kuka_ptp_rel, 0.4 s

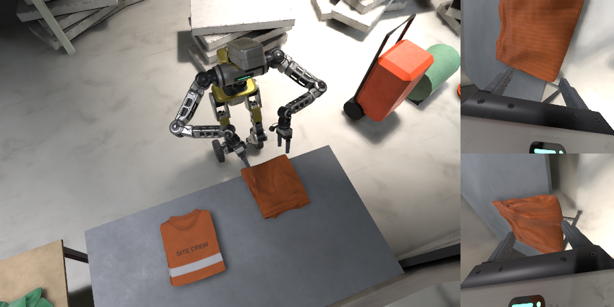R joints 60 49 -65 118 47 -72 -29, 502 -145 912, 59 21 -78, -80 1 -60, 93. L joints 65 40 -72 116 43 -76 -19, 501 91 913, 59 -20 -78, -80 -2 -60, 93. Torso joints 375. Base. Camera 1171 -419 2430, -44 13 -89, 34 94 -4

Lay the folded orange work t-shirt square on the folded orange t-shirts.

R: PTP_REL {A1 -11.88, A2 5.36, A3 -2.98, A4 10.76, A5 -29.02, A6 7.30, A7 11.15}
L: PTP_REL {A1 -9.10, A2 3.33, A3 -5.87, A4 10.33, A5 -28.70, A6 2.18, A7 9.76}
